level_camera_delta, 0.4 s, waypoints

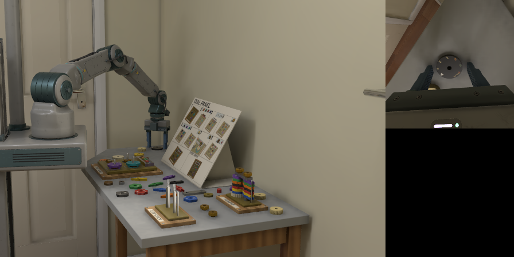R -158 496 2310, 0 100 -1, 93 0 -36, 70. Base. Camera 513, 0 18 98, 100 -1 0

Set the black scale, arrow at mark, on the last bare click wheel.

R500503500500500500500 B500500500
